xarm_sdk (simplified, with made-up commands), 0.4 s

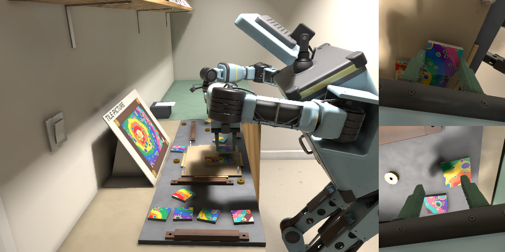R 477 -443 73, 0 0 -100, 12 -99 0, 63. L 398 -22 58, 0 0 -100, -100 -1 0, 54. Base. Camera 410 1130 558, 11 -94 -33, -99 -9 -5
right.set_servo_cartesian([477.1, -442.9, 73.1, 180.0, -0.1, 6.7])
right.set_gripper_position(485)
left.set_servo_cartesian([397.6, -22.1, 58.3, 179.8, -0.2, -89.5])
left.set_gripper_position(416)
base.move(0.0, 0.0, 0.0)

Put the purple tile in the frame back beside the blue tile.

right.set_servo_cartesian([478.4, -473.8, 57.9, 179.9, -0.1, 7.2])
left.set_servo_cartesian([397.8, -21.8, 58.3, 179.8, -0.1, -89.5])
left.set_gripper_position(339)
base.move(-0.1, 0.1, 0.0)
